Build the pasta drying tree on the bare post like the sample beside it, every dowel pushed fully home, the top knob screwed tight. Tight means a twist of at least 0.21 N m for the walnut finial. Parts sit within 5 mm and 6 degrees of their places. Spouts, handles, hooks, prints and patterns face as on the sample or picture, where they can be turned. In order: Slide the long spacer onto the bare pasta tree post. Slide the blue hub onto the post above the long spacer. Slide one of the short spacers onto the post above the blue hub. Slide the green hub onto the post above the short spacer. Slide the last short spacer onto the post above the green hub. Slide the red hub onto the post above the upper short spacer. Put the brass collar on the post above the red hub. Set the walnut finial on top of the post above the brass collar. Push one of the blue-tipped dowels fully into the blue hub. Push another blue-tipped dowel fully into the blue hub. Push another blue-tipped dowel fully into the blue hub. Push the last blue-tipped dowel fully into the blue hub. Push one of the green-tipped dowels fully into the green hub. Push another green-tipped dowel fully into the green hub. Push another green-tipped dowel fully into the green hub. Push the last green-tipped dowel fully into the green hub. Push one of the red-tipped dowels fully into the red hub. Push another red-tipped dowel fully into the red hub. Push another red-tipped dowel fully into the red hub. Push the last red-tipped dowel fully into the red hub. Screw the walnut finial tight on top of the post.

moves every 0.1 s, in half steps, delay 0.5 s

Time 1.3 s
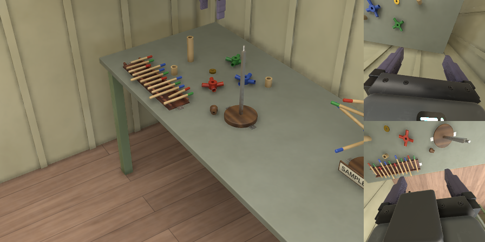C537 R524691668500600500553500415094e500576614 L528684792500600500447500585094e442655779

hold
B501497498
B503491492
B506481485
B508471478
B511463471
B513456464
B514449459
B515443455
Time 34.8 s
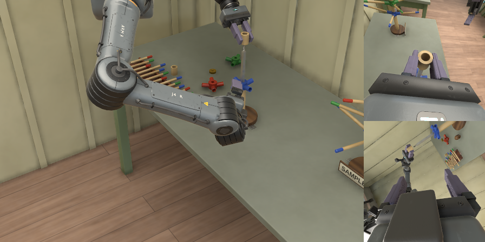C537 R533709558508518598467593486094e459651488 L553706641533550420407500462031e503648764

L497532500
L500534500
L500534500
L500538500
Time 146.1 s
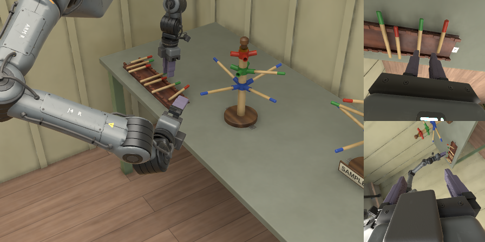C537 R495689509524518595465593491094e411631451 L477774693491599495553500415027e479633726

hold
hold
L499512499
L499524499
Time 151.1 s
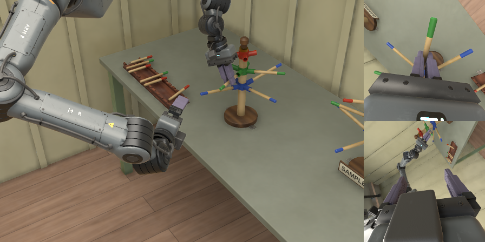C537 R495689509524518595465593491094e411631451 L539735618530593478415537538010e518623695

L507506516
L510506521
L511504523501500499500
L511504523501498499500
L517506531
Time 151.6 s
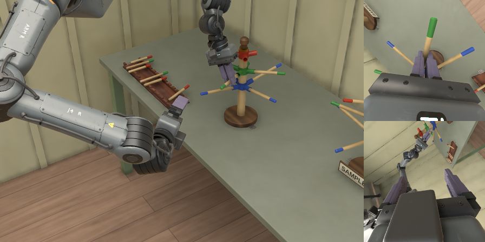C537 R495689509524518595465593491094e411631451 L539735619531593478415537538010e518623695

L518508538504498499500
L519508543506496497500
L521508541
L518508538
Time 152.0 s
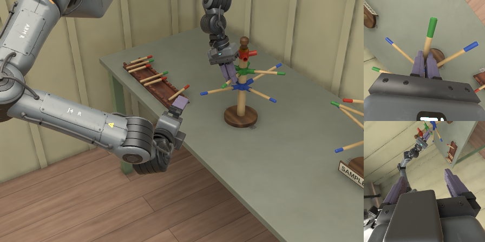C537 R494689509524518595465593491094e411631451 L540736621531592477415537538010e517623698

L514506531507498499500
hold
L511504523504498499500
L508504517503498500500
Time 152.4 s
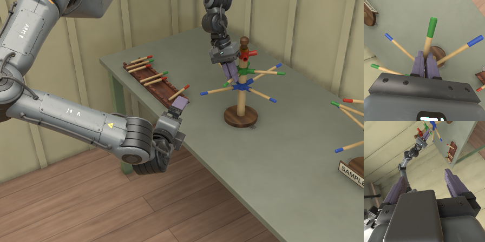C537 R494689508524518595465593491094e411631451 L542736625531592477415538537010e515622700

L505504511
L503502506501500501500
L501502504
hold
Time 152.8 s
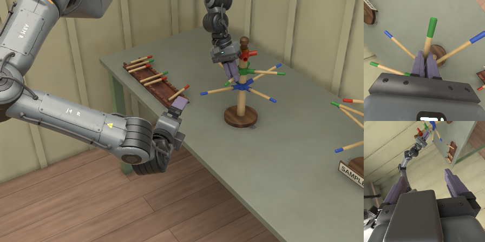C537 R494689508524518595465593491094e411631451 L543737626531592477415538538010e515622701

hold
L503502506500500500517
L501500504
hold
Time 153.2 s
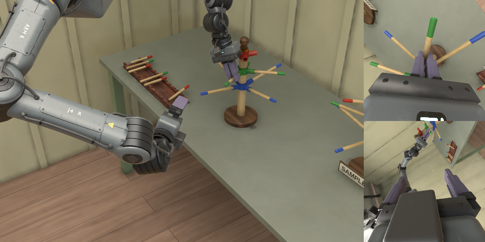C537 R495689509524518595465593491094e411631451 L543736626530593477415537538010e515622700

L501498504
hold
L499496501
L494484503
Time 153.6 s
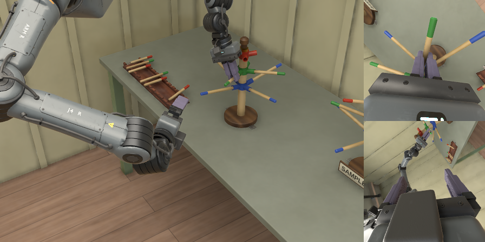C537 R495689509524518595465593491094e411631451 L543737626531592477415537538010e515622700

L490472507e496478513
L483462517501494501500
L473460526500486503500
L458478540499472504500e463502542
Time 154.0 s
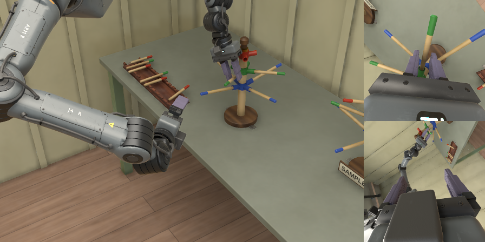C537 R495689509524518595465593491094e411631451 L543736627531593478415537538027e515622701

L448500559501456507500e455520546
L435512574500442508500e453516546
L427514582500432508500e453510546
L421518588498430510500e441514546
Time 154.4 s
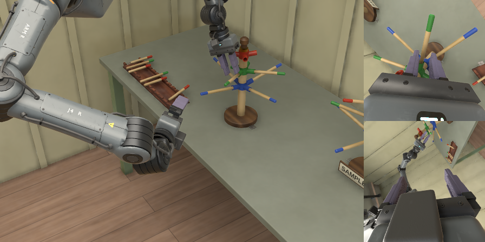C537 R495689509524518595465593491094e411631451 L539728630531593479413536533027e512617706

L424522588497428511500e431518547
L422530589497428511500
L424534588498428510500
L427538585497428511500
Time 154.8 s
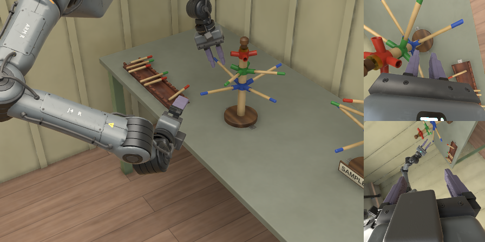C537 R495689509524518595465593491094e411630451 L525730646531595492405531494027e501620716

L428542584496430513500
L428546584494430511500
L427550582494430511500
L428554578494430511500
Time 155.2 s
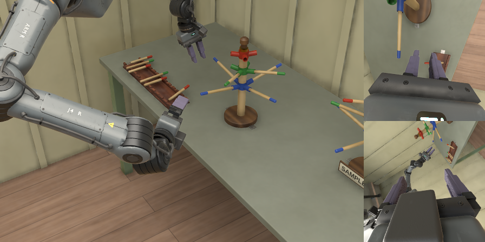C537 R495689509524518595465593491094e411630451 L507736665524597506421523444027e487623726

L432556577493432510500
L434558575490434510500
L432560574490434510500
L434562570490434510500
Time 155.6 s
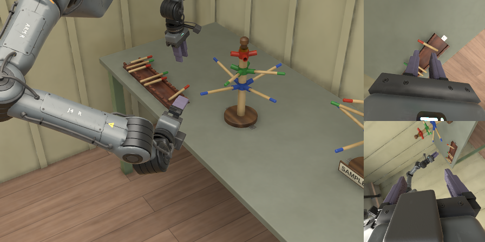C537 R495689509524518595465593491094e411630451 L491746684510599511460514409027e475621731

L440564564489436508500
L448562556490446507500e494532494
L460556545491458506500
L476546524494474503500
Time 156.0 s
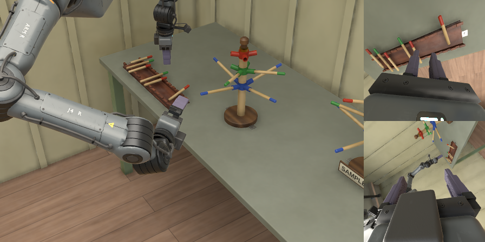C537 R495689509524518595465593491094e411630451 L476759701497600506511506401027e470622733

L491536508
L497520500500498500500
hold
hold
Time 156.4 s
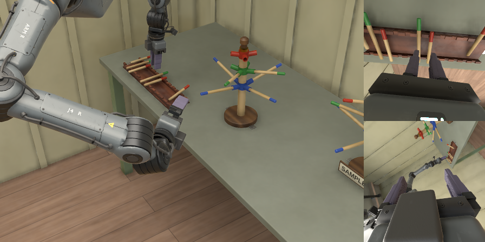C537 R495689509524518595465593491094e411631451 L464773714491599496550501414027e469629731

hold
L499510499
L497522500
L496532499
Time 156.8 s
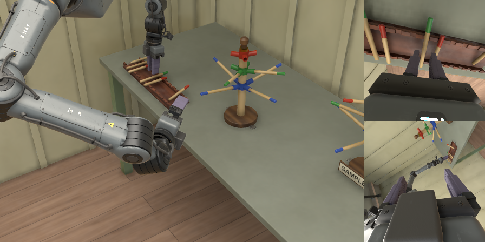C537 R495689509524518595465593491094e411631451 L463778714491599494554500416027e470633729

L496536499
L497532497
L499524499
L500514500
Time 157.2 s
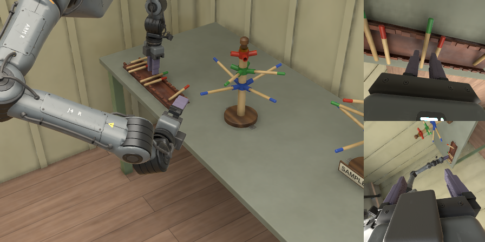C537 R495689509524518595465593491094e411631451 L462781715491599494554500416027e471636728

hold
hold
hold
L500500500500500500473
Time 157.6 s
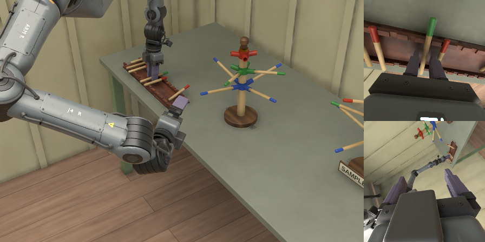C537 R495689509524518595465593491094e411631451 L462787714491599494554500416027e472642725

L500500500
hold
hold
hold
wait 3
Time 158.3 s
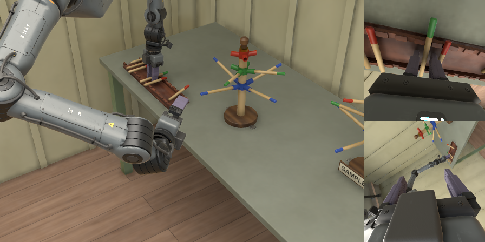C537 R495689509524518595465593491094e411631451 L462788714491599494554500416026e472643725

L500490500
L500474500
L510456499500498497500
L524440493496496496500
L548432484492492491500
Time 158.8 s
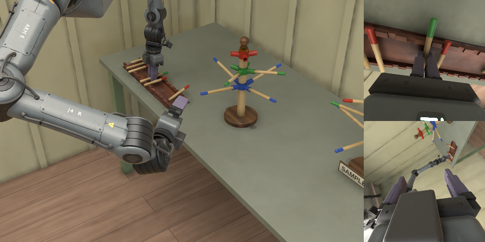C537 R495689509524518595465593491094e411631451 L462788714491599494554500416010e472643725

L577434473487488487500
L597438465485486484500
L604438463483486483500
L605436465485486481500
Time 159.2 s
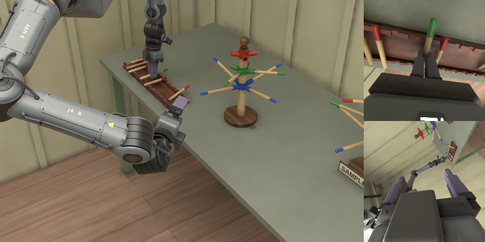C537 R495689509524518595465593491094e411631451 L463780714492600494555499417010e470634729

L604434463486486480500
L604436463486486480500
L605436465486486480500
L608438465486486480500
